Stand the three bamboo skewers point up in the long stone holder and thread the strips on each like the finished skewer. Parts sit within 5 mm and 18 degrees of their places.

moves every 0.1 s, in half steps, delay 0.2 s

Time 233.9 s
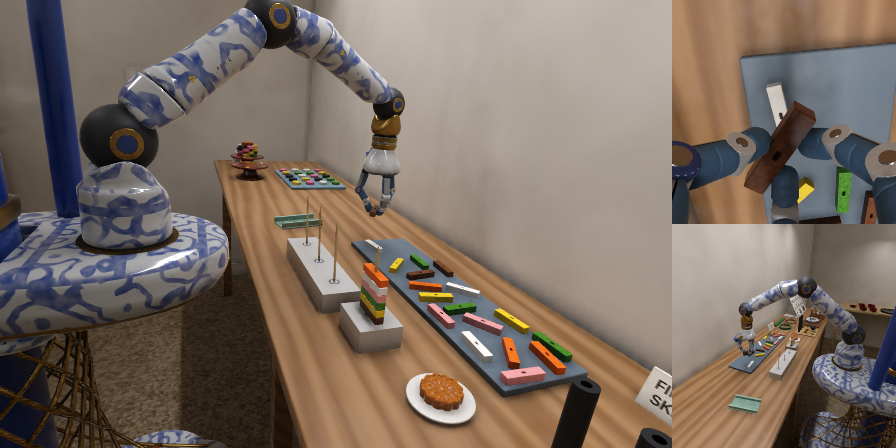C518 R523563489500600501598500481020t500482647i515510646m485509646e459463447

R401452442497452505500
R402472444497456505500
R417488452499464503500
R440496465499474503500
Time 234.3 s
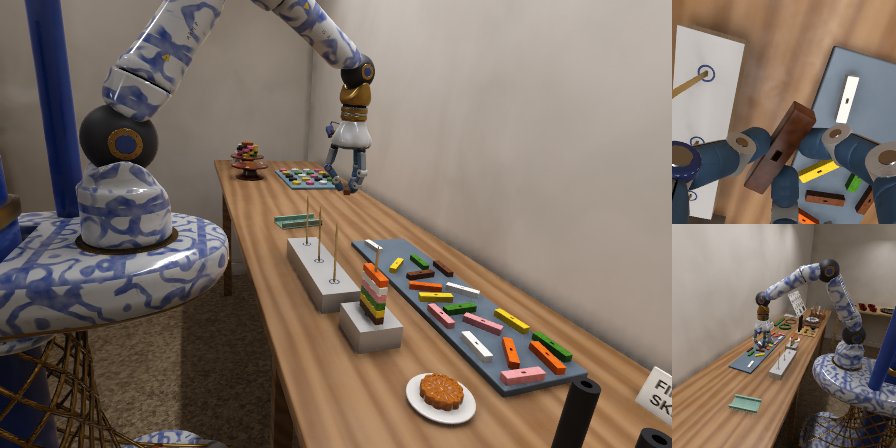C518 R500550476499600500598501520020t500482647i515510646m485509646e442448434

R466500480499484503500
R487500492
hold
R500500500499500503500
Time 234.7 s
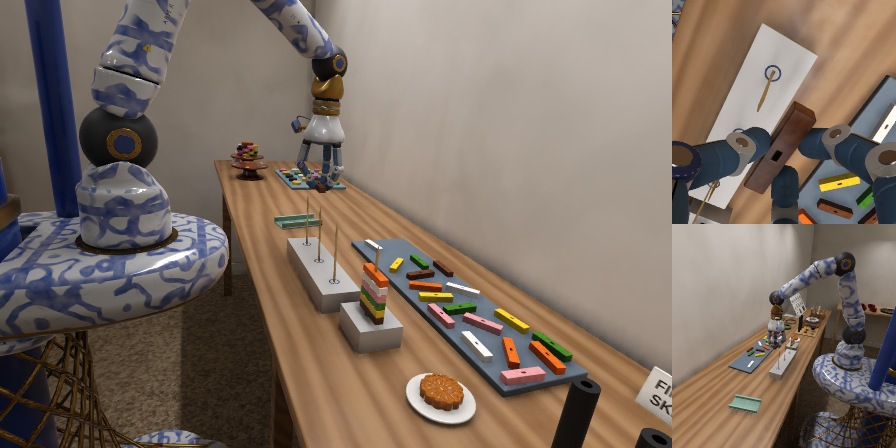C518 R492549471499600500594501533020t500482647i515510646m485509646e435445429

hold
hold
R491500503m503498498
R480500504
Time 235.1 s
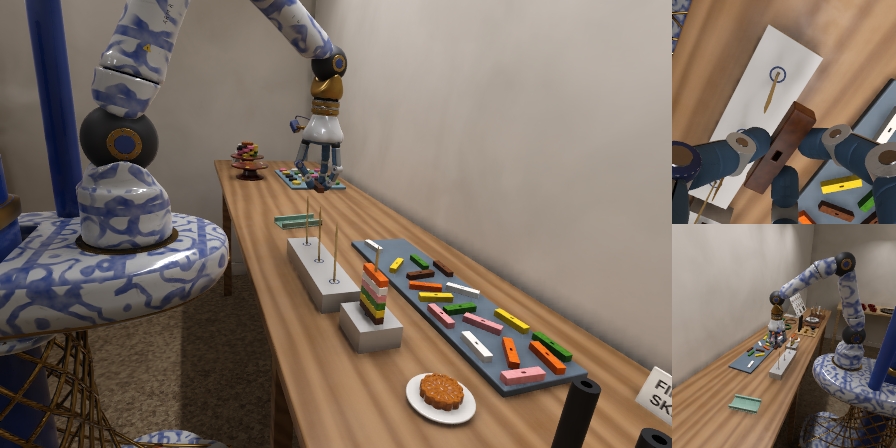C518 R492549471498600500594502533020t500482647i515510646m485509646e436445429

R476502504
R478502505
R489506504
R496510499499498503500
